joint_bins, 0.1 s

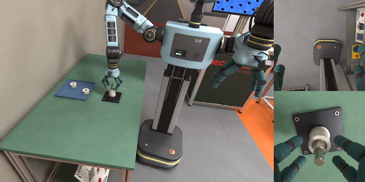R joints 7 123 -40 133 -84 46 117, 290 -406 86, 1 -1 -100, 0 100 -1, 46, tips 19 -32 131, 19 30 131, -19 29 131, -19 -30 131. L joints 129 15 -117 57 -51 98 -54, 547 123 380, 0 0 -100, 0 -100 0, 112, tips 19 66 131, 19 -66 131, -19 -66 131, -19 66 131. Torso joints 743. Base. Camera 1041 -117 627, -81 -14 -58, -24 97 10

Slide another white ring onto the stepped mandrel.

137 132 124 121 141 135 111 122 128 129 128 128 128 128 128 128 128 128 128 128 128 127 128 127 128 128 128 255 128 128 128 128 128 128 128 128 128 128 128 128 128 128 128 128
